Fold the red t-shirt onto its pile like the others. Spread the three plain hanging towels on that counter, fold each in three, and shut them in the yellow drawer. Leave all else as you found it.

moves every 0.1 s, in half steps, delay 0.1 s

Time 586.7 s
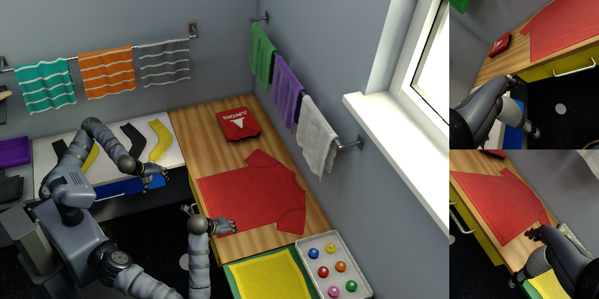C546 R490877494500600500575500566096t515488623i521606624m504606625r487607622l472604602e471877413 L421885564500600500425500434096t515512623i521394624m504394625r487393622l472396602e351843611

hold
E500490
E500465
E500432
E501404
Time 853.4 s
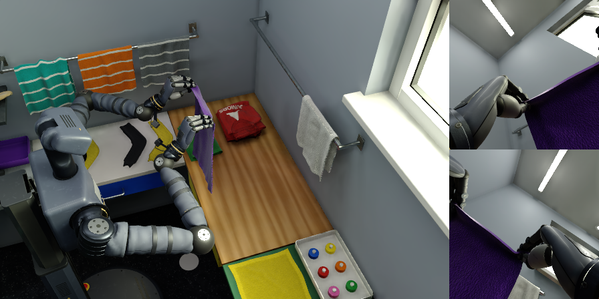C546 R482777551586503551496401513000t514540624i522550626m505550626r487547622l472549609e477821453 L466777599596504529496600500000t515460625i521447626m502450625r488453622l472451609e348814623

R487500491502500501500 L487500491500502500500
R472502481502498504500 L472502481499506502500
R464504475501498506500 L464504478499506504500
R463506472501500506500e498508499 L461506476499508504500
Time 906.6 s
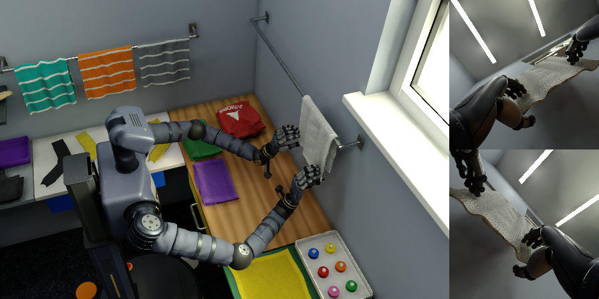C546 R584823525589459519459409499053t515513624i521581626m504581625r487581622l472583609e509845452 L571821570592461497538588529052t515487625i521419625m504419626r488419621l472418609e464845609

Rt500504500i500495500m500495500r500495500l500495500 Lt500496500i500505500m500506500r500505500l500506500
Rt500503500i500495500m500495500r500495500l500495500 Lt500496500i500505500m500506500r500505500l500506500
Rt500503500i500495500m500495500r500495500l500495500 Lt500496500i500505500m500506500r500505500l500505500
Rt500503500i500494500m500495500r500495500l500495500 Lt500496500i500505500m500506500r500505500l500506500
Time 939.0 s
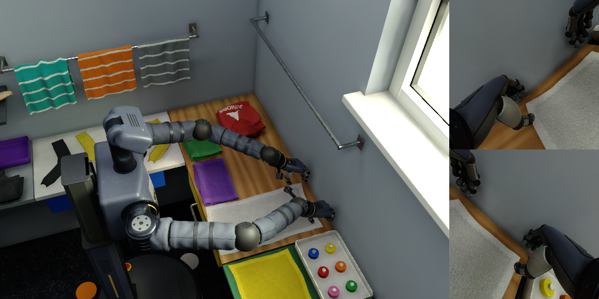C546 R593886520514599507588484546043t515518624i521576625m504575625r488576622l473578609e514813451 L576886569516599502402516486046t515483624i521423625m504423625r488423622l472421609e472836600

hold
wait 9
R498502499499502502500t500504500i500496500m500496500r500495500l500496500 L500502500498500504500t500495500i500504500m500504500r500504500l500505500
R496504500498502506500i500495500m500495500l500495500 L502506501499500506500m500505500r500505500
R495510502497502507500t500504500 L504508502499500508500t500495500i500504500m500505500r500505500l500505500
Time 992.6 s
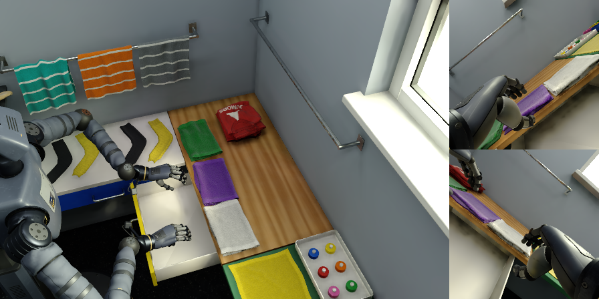C546 R454877490547584527573446541054t515512624i521581625m504581625r488582622l472584610e409831389 L447874553559580506420559492053t515487624i521419625m504419625r488418622l473416609e344826605

R558508486502498496500 L539518461
R554510489e507488499 L538518463
R553514488501498498500e508490502 L538520463500502500500
R549514491503496499500e504498504 L536520464
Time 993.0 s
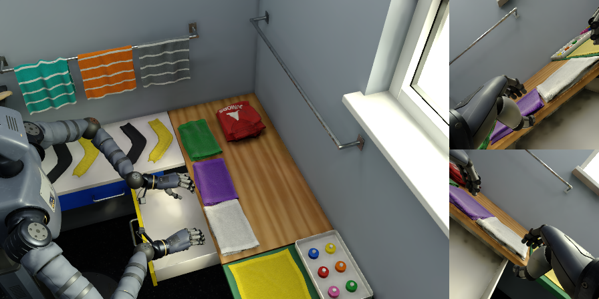C546 R467879487548583528572444542054t515512624i521581625m504581625r488582622l472584610e410828388 L456878545559580505420559492053t515487624i521419625m504419625r488418622l473416609e353831597

R546514493e504502506 L533518465
R543514494502498496500e505504512 L533516465
R540514495 L532516467
R536516495501498498500 L528516469
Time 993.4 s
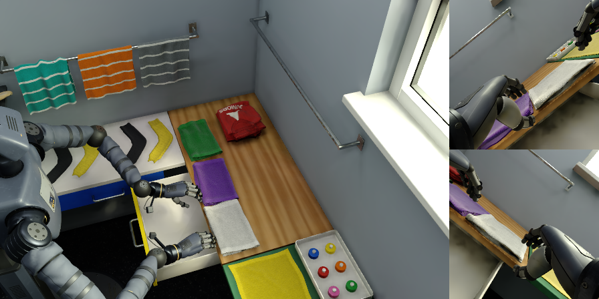C546 R477882486549582530570442543054t515512624i521581625m504581625r488582622l472584610e411828389 L464882537559581505420559493053t515487624i521419625m504419625r488418622l473416609e361835589

R533516496501498498500 L526514470500502500500e528504469
R530516497 L524512474
R527512500501498498500 L521510479
R515506501 L511508487
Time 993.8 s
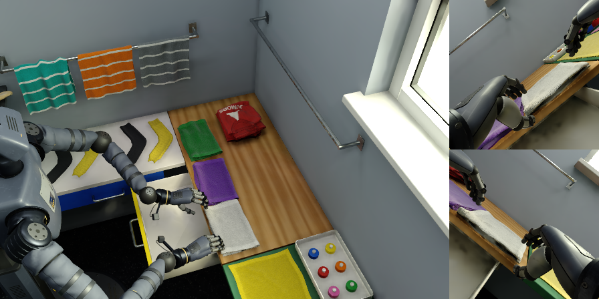C546 R485886485549581531569442543054t515512624i521581625m504581625r488582622l472584610e412830392 L470886530559581505420559494053t515487624i521419625m504419625r488418622l473416609e367836582

L503502495
hold
hold
R507506504t500498500i500502500m500502500r500502500l500502499 L506506505t500502500i500498500m500498500r500498500l500498500
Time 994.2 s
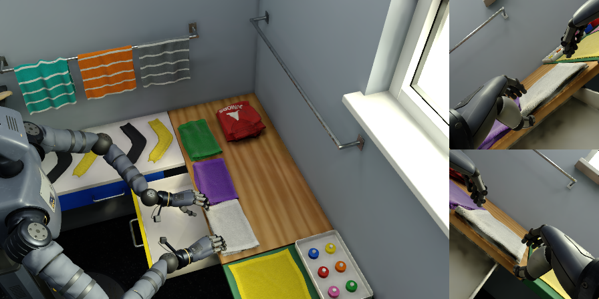C546 R486886485549581532568441543054t515512624i521581625m504581625r488582622l472584610e412831393 L471886529559581505420559494053t515487624i521419625m504419625r488418622l473416609e368837580

R515512505 L515512510499500502500
R520516510i500502500 L521516512t500502500
R521518512 L522518515
R519520512498502499500 L518522513
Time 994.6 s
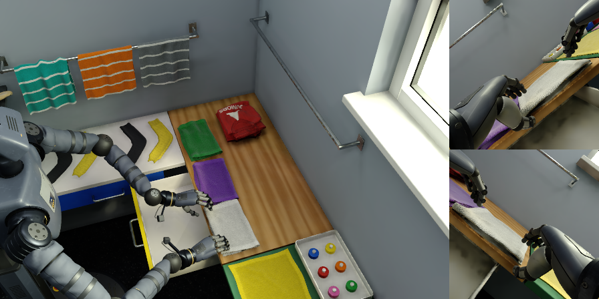C546 R489889487549581532568441543058t515511624i521583625m504583625r488584622l472586609e412832396 L475889531558581504419559494057t515489624i521417625m504417625r488416622l473414609e369837578

R516522508 L515522510
R509522504e500510518 L509522504
R504522502e497510514 L503522504502500501500
R502522501e495512511 L499522502
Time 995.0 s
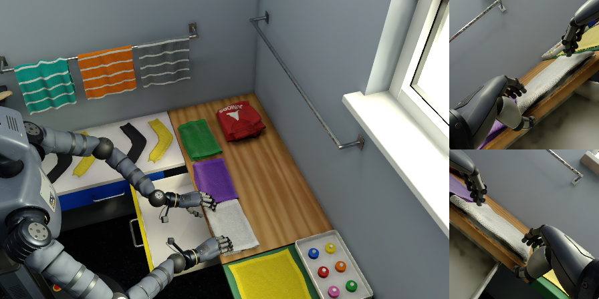C546 R492894488550581531568441543058t515510624i521583625m504583625r488584622l472586609e413835401 L477894533558581504419558494057t515490624i521417625m504417625r488416622l473414609e370839575

R500520500 L500520500
R500516500 L500516500
R498512499 L500512500
R497508501
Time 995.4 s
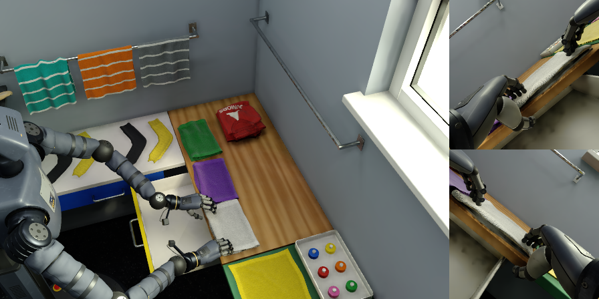C546 R492898488550581531568441543058t515510624i521583625m504583625r488584622l472586609e411838403 L477898534558581505419558494057t515490624i521417625m504417625r488416622l473414609e369840573

R500502500 L500502500
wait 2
Li500499500
Li499499501
R498502499502500496500t500509500i500492500m500492500r500492500l500490500 L498502499500500496500t500491500i500509500m500508500r500508500l500509500
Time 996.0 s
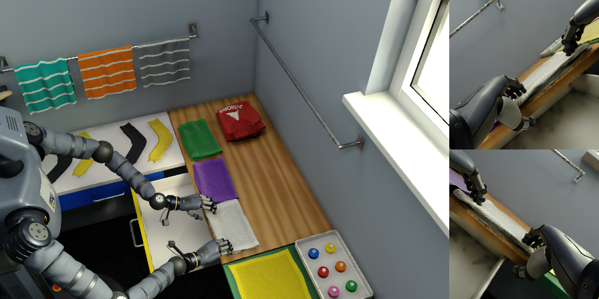C546 R492899488550581531568441543058t515510624i521584625m504584625r488584622l472586609e411839404 L477899533558581505419558494058t515490624i521417625m504417625r488416622l473414609e369841572

R496502498506498492500t500513500i500488500m500488500r500488500l500486500 L494504499499500488500t500487500i500512500m500512500r500512500l500512500
R492504498508498488500t500512500i500488500m500488500r500488500l500493500 L490504497500500487500t500488500i500512500m500512500r500512500l500511500
R489504495508500488500t500504500i500498500m500499500r500496500l500498500 L488504496501500485500t501496500i500503500m500501500r500505500l500503500
R487506494508500488500t500506499i500496499m500499499r500497500l500498500 L488506496501500485500t501484496i500510498m500505498r500504500l500503500
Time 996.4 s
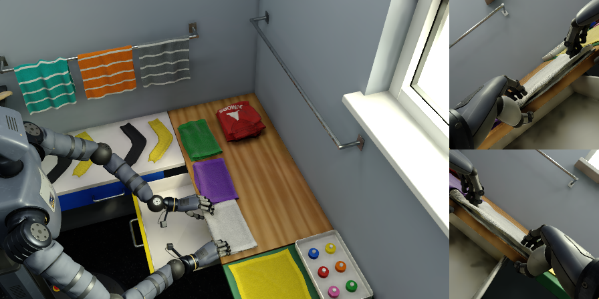C546 R491898488555576535564435541038t515521624i521574626m504574626r488572622l472575609e408842404 L476898533565576505424565494037t515477624i521426626m504426626r488428622l472427609e368843572

R489506495508500488500t500507499i500495499m500498499r500497500l500496500 L488506496501500485500t500499500i500503500m500502500r500504500l500503500
R490502497509500487500t501507499m500496499 L489504499501500485500t501487497i499511498m500506499r500505500l500504500
R488502496509500487500t500498501i500497500m500498500r500499500l500499500 L487504498501500485500t499506501i500502500m500502500r500501500l500499500
R488502496508500488500t500497501i500499500r500499500 L488502496502500487500t500496499i500505499m500502499r500503499l500502500
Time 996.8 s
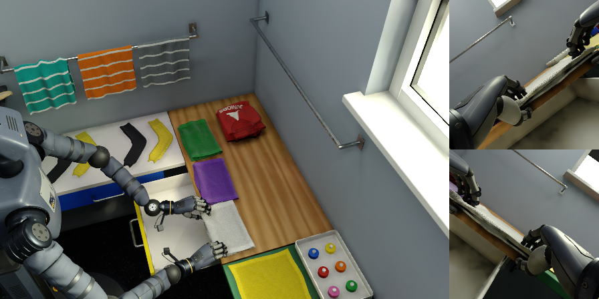C546 R489898487562568540557426536029t516529623i521572625m504573625r488570622l472571609e405845403 L474898532574567505433574495023t516468622i521430625m504428625r487431622l472430609e365846570

R492500498506500492500t501512497i500492498m500497499r500498500l500498500 L490500497500500491500t499508502i500500501m500502501r500499499l500498500
R496500498t500498500i500498500m500498500r500500499l500501500 L494500499501500494500m500503500
R498500499501500498500t500505499i500497500r500497500l500498500 Lm500503500r500498500
Rt499492502i500501501m500498501r500501500l500501500 L500500500500500500500i500501499m500503500
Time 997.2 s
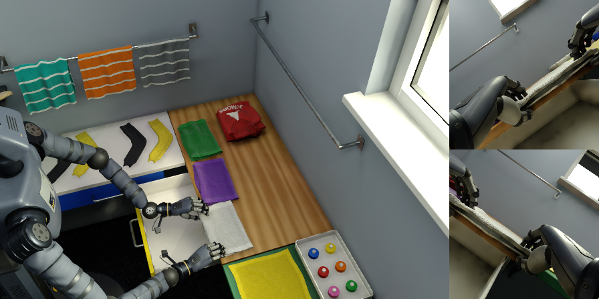C546 R488898487565563542553422534025t516530623i521569625m504572625r488569621l472571609e404846404 L473898532578562506438578496030t515474624i521430626m504430625r487430621l472428609e364848569

Rm500497500
Ri500501500m500497500
hold
R500498500t500505500i500495500m500495500r500495500l500495500 Lt500495500i500505500m500507499r500505500l500505500
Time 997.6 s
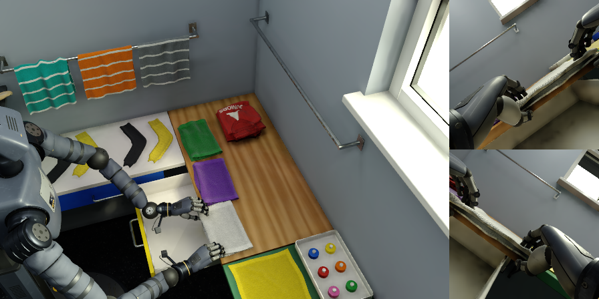C546 R488898487566562542553422534030t515525624i521570625m504570625r488570622l472571609e404846404 L473898532578563506438578495030t515476624i521430625m504431626r487429621l472428609e364848569

R498498499500502500500i500495500m500495500 L499498502i500504500m500506499
R496498498t500506500i500495500m500494500r500495500l500495500 L497496501t500495500i500505500m500506499r500505500l500505500e504496504
R496496498t500505500i500494500m500494500r500494500l500495500 L497496501501498498500t500496500i500505500m500506500r500505500l500505500
R496496498501500498500t500504500i500494500m500494499r500494500l500495500 L498496499t500496500i500505500r500505500l500505500
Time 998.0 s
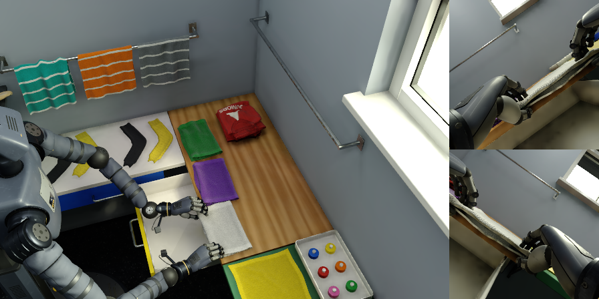C546 R487897487566562542553422533020t515531625i521565626m504566626r488565622l472566609e403846403 L473897532578562506438578495021t515470624i521434625m504435626r487435622l472433609e364847570

R496496498t500505500i500493500m500493499r500494500l500495500 L496498498t500496500i500506500m500506500r500505500l500506500
R498496499t500505500i500493499m500493499r500494500l500495500 L496496498498500499500t500495500i500506500m500507499r500505500l500506500
R498496499501500498500t500505500i500492499m500494499r500494499l500495500 L498496499499500497500t500495500i500507500m500508499r500505500l500506500
R498496499t500506499i500492499m500493499r500494499l500495500 L497496501t500494500i500508499m500508499r500506500l501506500
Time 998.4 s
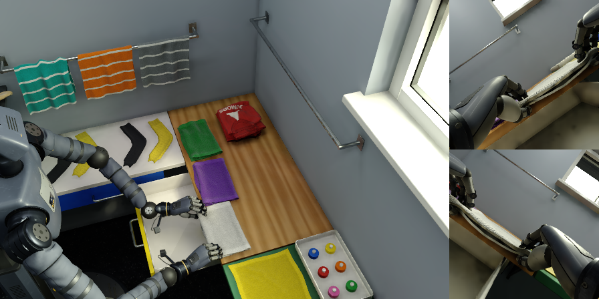C546 R487896487567561542552421533010t515535625i522560626m504560626r488557622l472559609e403846402 L472896532579561506439579495011t515466625i521439626m504440627r487441622l472441609e364847570

R498496499t500507499i499492499m500493499r500494500l500495500 Lt500494500i500509499m500508499r500506500l501506500
Rt500503499i499496499m500493499r500495500l500495500 L498498499t500492499i500509499m500509498r500506500l500506500
R498498499m500492499r500494500l500495500 L498498499t501489497i499509497m501507497r500508499l500505500
R500498500501500498500m500491498r500495499l500495500 Lt503472489i498517493m501512494
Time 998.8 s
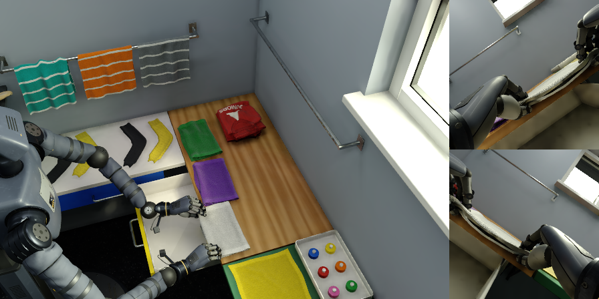C546 R486895487567561542551421533008t515534626i521558627m504557627r487552622l472553609e403846402 L472895531579561506439579495007t515466626i522443627m503444628r487447622l472449610e363847570

R501500498t500506499i500495499m500496498 Lt505458479i497525489m502516492
Rt501521494i499487496m501493496 Lt506456475i497527487m502517491
Rt504535485i499479492m501489494 L499502502500500500500t506457476
Rt506544476i498473487m501485492
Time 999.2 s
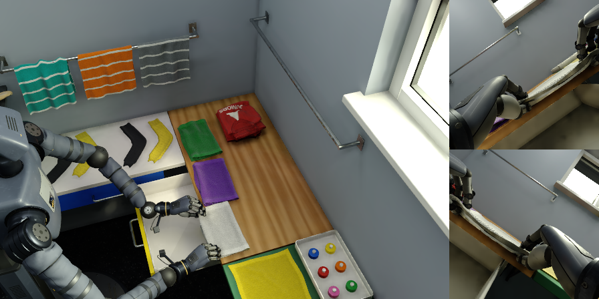C546 R486895487568560542551420532006t515536625i522557627m504555627r487549622l472549609e403846402 L472895532579561506440580495003t516461625i522444627m508444628r487451622l472451610e363847571

Ri494475488
Ri492478489m502484492
Ri495475488 L502504501500500500500
R504500497 L501502503
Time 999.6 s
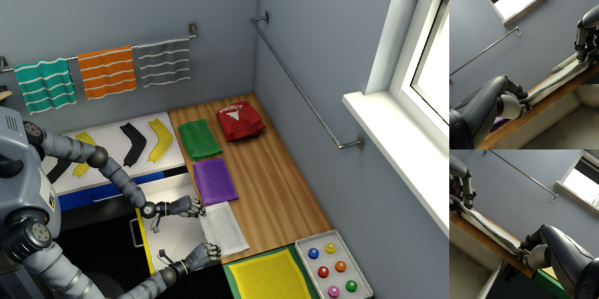C546 R486895487568560543551420532003t513537625i522555627m504555627r487549622l472549609e403846402 L471895531579560506440580495003t517461625i523443627m509444628r487451622l472451610e363847571

R502496496498500504500 L501496503499500502500
R501488498497502505500 L501488503498500504500
R501480498497502505500 L499480502499500506500
R501472498497500505500 L499472502499500506500
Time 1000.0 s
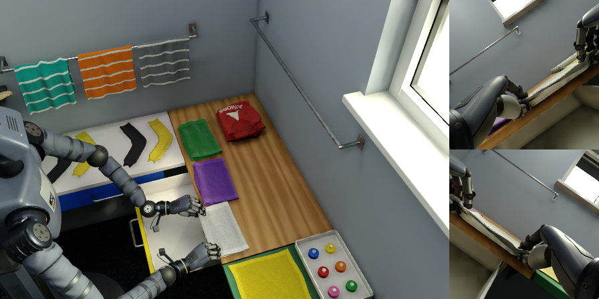C546 R486893487566562542553422533003t514537625i523555627m505556627r487548622l472549609e402845400 L471893531578562506438579495002t517461625i523443627m509444628r487452622l472451610e363847572

R499464497496500507500 L500464500499500506500
R502458496494500508500 L501460503500500509500
R503454499492500512500 L503452504500500513500e507474530
R504448500491500513500 L504448504498500517500e513466533
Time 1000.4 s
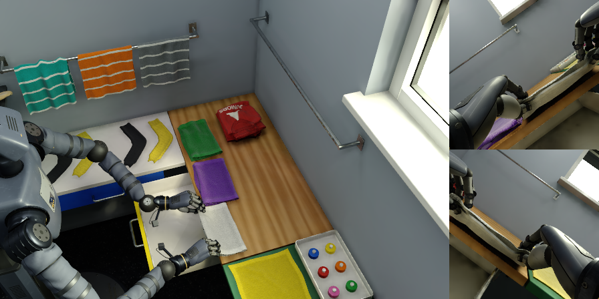C546 R486886486562568539557426536003t514537625i523555627m505556627r487548622l472549609e403843396 L471886531574567505433574495002t517461625i523443627m509444628r487452622l472451610e362844576

R504444500490500515500 L504446504498500517500e514464529
R504446500490500515500 L504448502498500517500
R504454500491500513500 L502452501499500515500
R503464499493500510500 L503460504501500512500i496527487
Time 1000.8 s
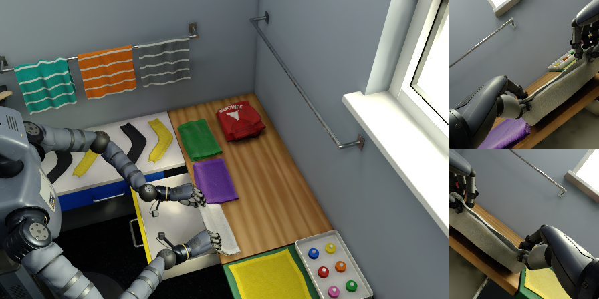C546 R486875487554577534565436540003t514537625i523555627m505555627r487548622l472549609e409833391 L472876531565576504424565494002t517461625i523444627m509444628r487452622l472451609e365837583

R503478499 L503478504
L501492503
hold
hold
hold
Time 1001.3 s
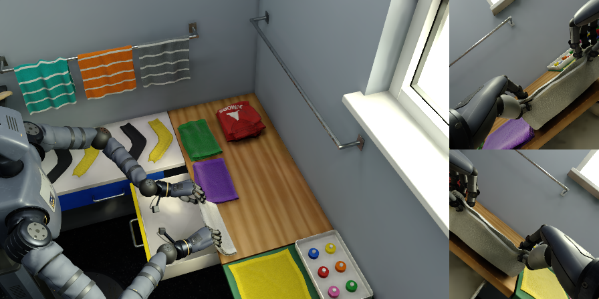C546 R487872487552579533567439542003t514537625i523555627m505555627r487548622l472549609e412828390 L472872531562579504422562494002t517461625i523444627m509444628r487452621l472451610e367834585

hold
R501486498498500504500 L501486503498500504500
R501474498497500505500 L499474502499500506500
R499468497496500504500 L497468501501498507500
R496468494495500506500 L497466501501498507500e512472512
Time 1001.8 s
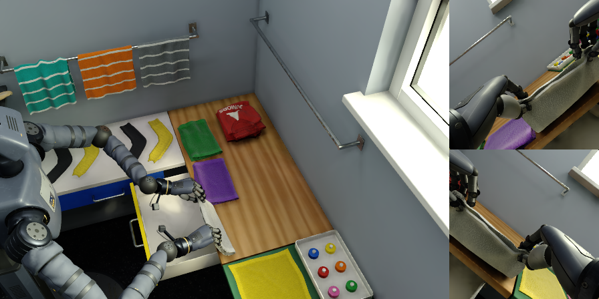C546 R486869487550581532568441543003t514537625i523555627m505555627r487548622l472549609e413825390 L472869531559581504420559494002t517461625i523444627m509444628r487452621l472451609e367832586

R494466495495500506500 L495466502500500509500
R494468495495500506500 L491468500500500509500
R492474494494500508500 L489472499500498509500
R489478495494500508500 L488478501499498511500
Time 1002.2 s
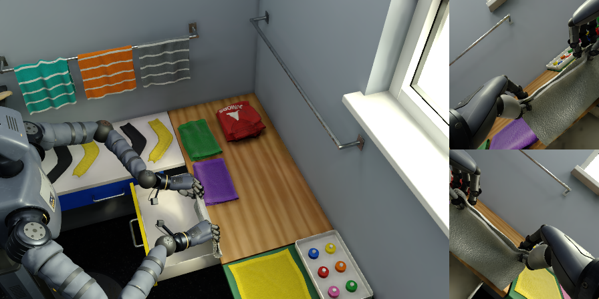C546 R485862486545584529571446545003t514537625i523555627m505555627r487548622l472549609e415818388 L470862531554584504416554494002t517461625i523444627m509444628r487452621l472451609e370826588

R485486495494500508500 L484488501499500511500
R478494496494500508500 L477496502499500511500
R465498498493502510500t507543477i496475488m500484492 L464498505502500510500
R456500503494502508500e502486496 L455500509500500509500e484488523
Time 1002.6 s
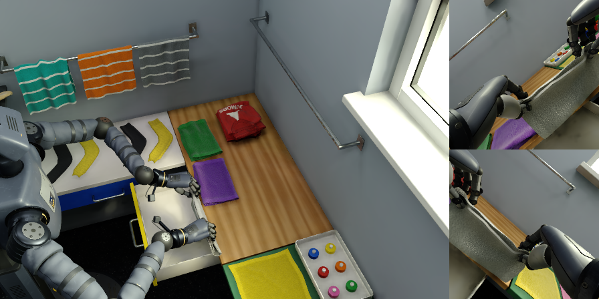C546 R480860486540588526574453547003t514537625i523555627m505555627r487548622l472549609e417814386 L465860530547588503412547493002t517461625i523444627m509444628r487452621l472451609e370824590

R447500507494500508500 L445502513499498511500
R441502511494500508500i496474487 L440502517499498511500
R440502513493500510500m499483492 L439504519501500512500
R440504517493500510500 L439504524501500512500
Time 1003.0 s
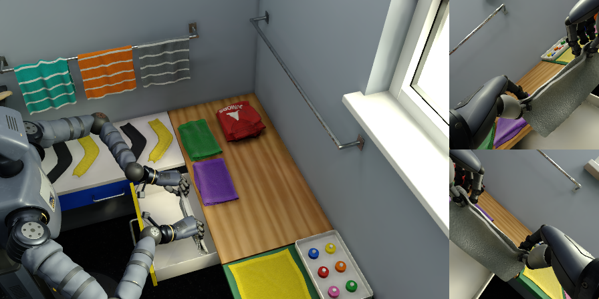C546 R467861488534591522577459549003t514537625i523555627m506555627r487548622l472549609e417813386 L453861533540591503409541493002t517462625i523444627m509444627r487452621l472451609e365822595

R440506526493500510500t507543476 L439506533498500513500
R439510537492500512500i496473488 L439512542499500515500e456480541
R439514546491500513500t508544476e524514552 L438514550499500515500e450476542
R439518550490502511500i496473487e525518562 L439518557500498513500e441476542
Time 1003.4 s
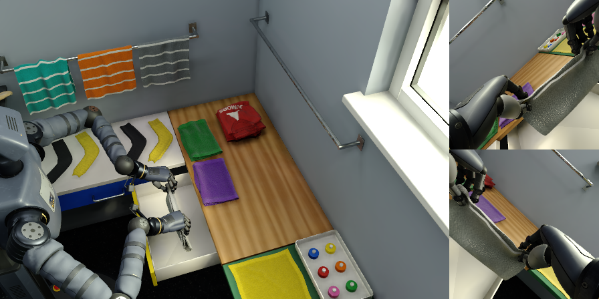C546 R454863495526595518580468551002t513537625i522554627m500554627r487548622l472549609e419815391 L439862539531595502405531493003t517462625i523444627m509444627r487453621l472451609e356820603

R441520551490502511500t508546475i497473487m505484492 L440522555500498513500
R442522545492500512500 L442524550499500515500
R448524533492500512500 L447524539499500515500
R455526520492500512500 L454526526500500513500
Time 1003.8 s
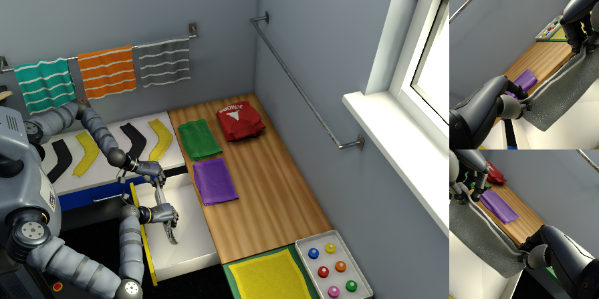C546 R440867505518598512582478552002t513536625i522553627m501553627r487548622l472549609e423820405 L426867550522598501403522492003t517462625i523444627m509444627r487453621l472451609e344815611

R461530507493500510500m505484492 L458530513500500513500
R464534500493500510500e498512517 L462536506500498513500
R468538498493500510500 L465538503501498512500
R473540496494500508500 L470540503500500509500
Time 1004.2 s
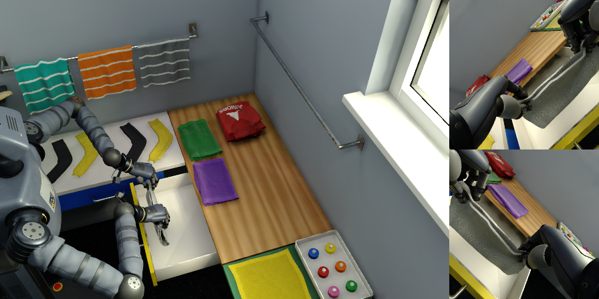C546 R431874507510599507584487553002t513536626i522553627m501553627r487548622l472549609e423824411 L417874552512599501401512492003t517462625i523444627m509444627r487453621l472451609e338815613

R480540495494500508500 L479540503500500509500
R487538496494502508500 L486540502500500509500
R490538493495502506500 L491538500500500509500e506506496
R495536493496500504500 L493536501501498507500e509506495
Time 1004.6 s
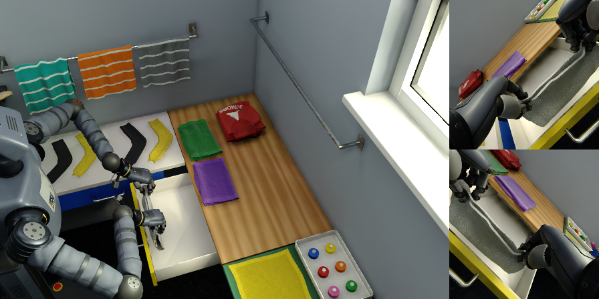C546 R427883507504600503584495553002t513536626i522553627m501553627r487548622l472549609e422828412 L412883551506600500400506493003t517462625i523444627m509444627r487453621l472451610e336817612

R496534496496500504500 L495534502501498507500
R497532496496500504500 L495532502
R500530496496500503500 L496530503500500504500
R500526496496500503500e500502504 L498526504500500504500
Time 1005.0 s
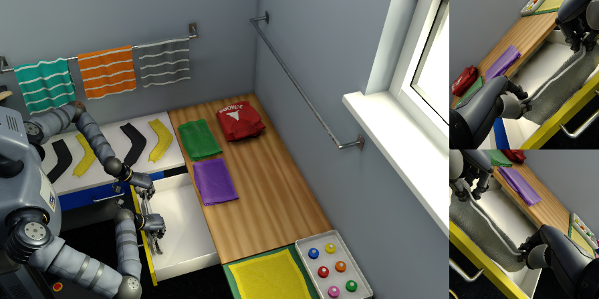C546 R426890506501600501584499554002t513536626i522553626m501553627r487548622l472549609e420831413 L411890551502600500400502492003t517462625i523444627m509444627r487453621l472451609e338819611

R500516496 L500516504
hold
hold
hold
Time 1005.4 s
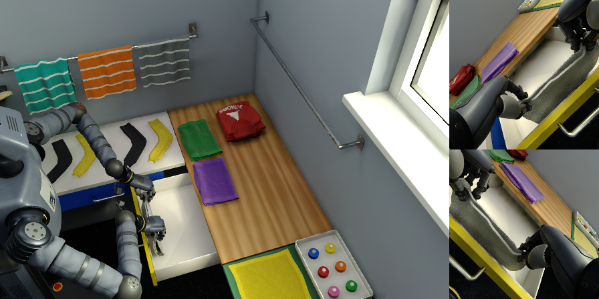C546 R425893506500600500584500554002t513536626i522553626m501553627r487548622l472549609e420832414 L411893551500600500400500492003t517462625i523444627m509444627r487453621l472451609e338821610

hold
hold
hold
hold
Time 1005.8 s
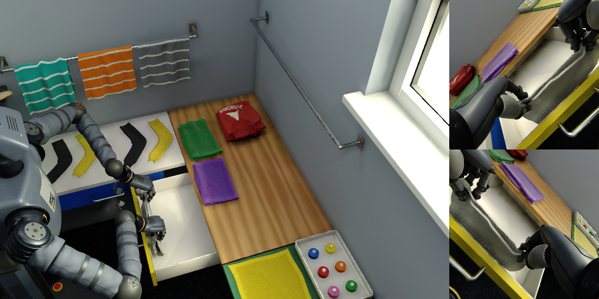C546 R425893506500600500584500554002t513536626i522553626m501553627r487548622l472549609e420832414 L411893551500600500400500492003t517462625i523444627m509444627r487453621l472451609e338821610

hold
hold
hold
hold
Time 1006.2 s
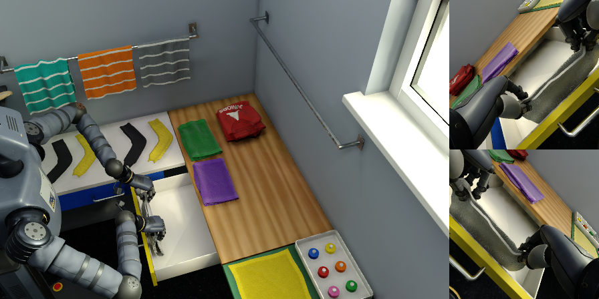C546 R425893506500600500584500554002t513536626i522553626m501553627r487548622l472549609e420832414 L411893551500600500400500492003t517462625i523444627m509444627r487453621l472451609e338821610

hold
hold
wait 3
R504504497 L501506503
R505510498 L503510504
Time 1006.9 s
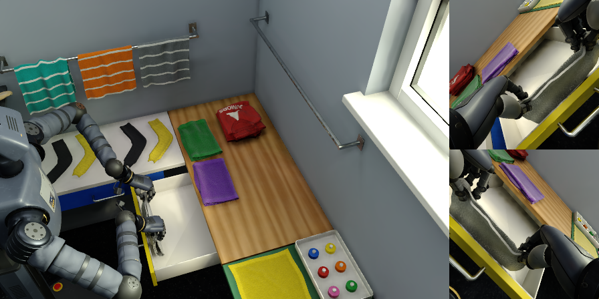C546 R425893506500600500584500554002t513536626i522553626m501553627r487548622l472549609e420832414 L411893551500600499400500492003t517462625i523444627m509444627r487453621l472451609e338821610

R509514500 L506514505
R511516501 L508518506502500501500
R514518503 L512520508
R518520504 L518520509
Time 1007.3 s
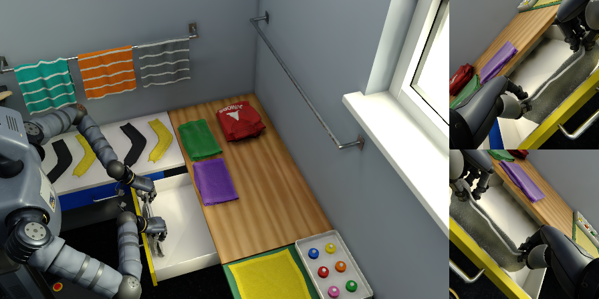C546 R427896507500600500584500554002t513536626i522553626m501553627r487548622l472549609e419832414 L412896551500600500400500492003t517462625i523444627m509444627r487453621l472451610e339822609

R528522507498502499500 L525522512
R536522509 L533524514
R541522511 L541524516
R547524512 L545524518e529502487
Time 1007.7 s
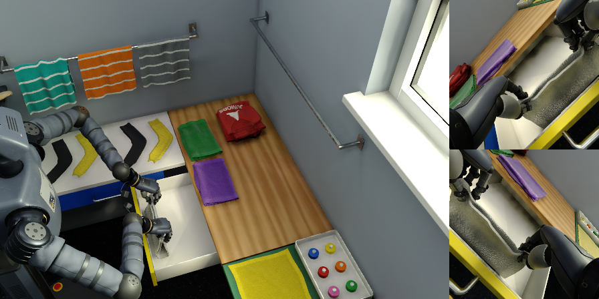C546 R432900509500600500585500553002t513536626i522553626m501553627r487548622l472549609e419834417 L417900553500600500400500493003t517462625i523444627m509444627r487453621l472451610e341824607

R547526512 L545526518
R544526510e505496521 L543526517
R540526509 L539526517
R538524510 L535526515
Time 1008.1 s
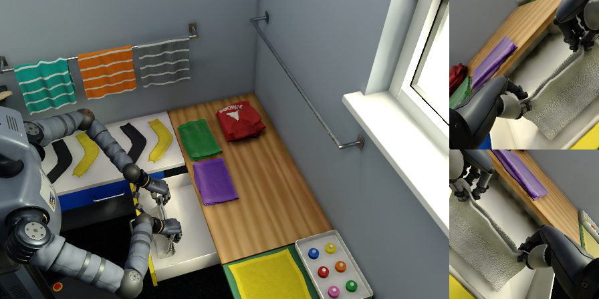C546 R442906512500600500585500553002t513536626i522553626m501553627r487548622l472549609e420834421 L427906556500600500400499493003t517462625i522444627m509444627r487453621l472451609e348825604

R532524507 L530524512
R526520506 L523520511
R517510502 L513512509
hold
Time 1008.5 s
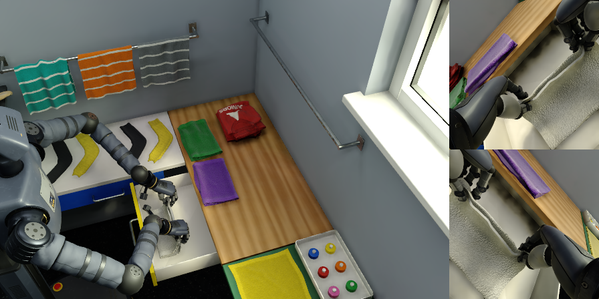C546 R448911514500600500585500553002t513536626i522553626m501553627r487548622l472549609e420834425 L434911558500600500400500493003t517462625i522444627m509444627r487453621l472451609e352827601

hold
hold
R509508500 L508510506502498501500
R518518504499500502500 L518518509
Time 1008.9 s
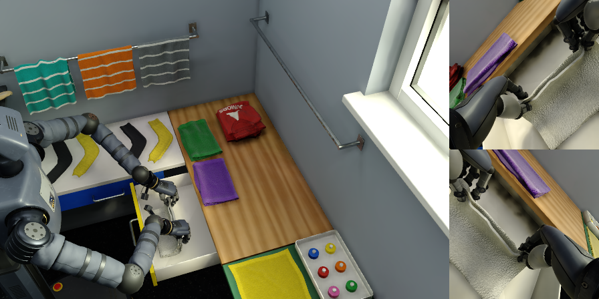C546 R449911514500600500585500553002t513536626i522553626m501553627r487548622l472549609e420835426 L434911558500600500400500493003t517462625i522444627m509444627r487453621l472451610e352828601

R524524505 L524524510501500503500
R528526507497500501500 L528526511
R528526507496500503500 L528526511501500503500
R527524509 L526526511
